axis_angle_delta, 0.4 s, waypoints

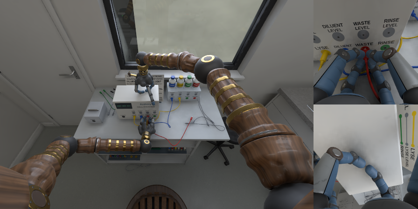R 802 92 1058, 0 1 -100, 46 -89 -1, 6, tips 0 -14 159, 146 0 158, 1 11 159, -146 0 157. L 671 74 875, 93 0 -37, 24 -76 61, 8, tips 0 15 178, 14 -2 178, 0 -13 178, -14 0 179. Base. Head 0 50. Camera 105 2 1743, 64 0 -77, 0 -100 0

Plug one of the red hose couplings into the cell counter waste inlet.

right position: -0.1 -0.4 -2.4; rotation: -0.77 0.64 -0.02 0.7; gripper: 2.7; thumb: 0.0 -0.6 0.9; index: 0.0 0.0 0.0; middle: -0.1 1.6 1.4; ring: 0.0 0.0 0.0
left position: 1.8 0.3 0.0; rotation: -0.64 0.77 0.00 0.1; gripper: 0.0; thumb: 0.0 -3.2 -2.4; index: -4.5 0.2 -3.9; middle: 0.0 4.5 -3.9; ring: 4.7 0.0 -4.1
base: 0.0 0.0 0.0
